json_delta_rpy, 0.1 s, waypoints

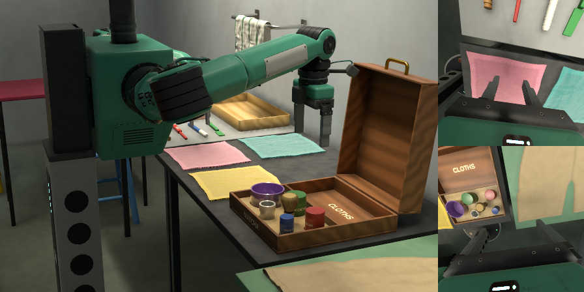R 364 -511 315, 0 0 -100, 0 -100 0, 110. L 406 416 103, 1 -4 -100, 100 0 1, 52. Base. Camera -320 -1751 732, 33 89 -30, 94 -35 -1

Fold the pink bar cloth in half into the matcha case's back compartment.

{"right": {"position": {"x": 0.6, "y": -1.0, "z": -0.7}}, "left": {"position": {"x": -4.3, "y": 9.4, "z": -13.3}, "rotation": {"roll": 0.5, "pitch": -0.1, "yaw": -2.2}}, "base": {"forward": 0.0, "left": 0.1, "turn_left": 0.0}}
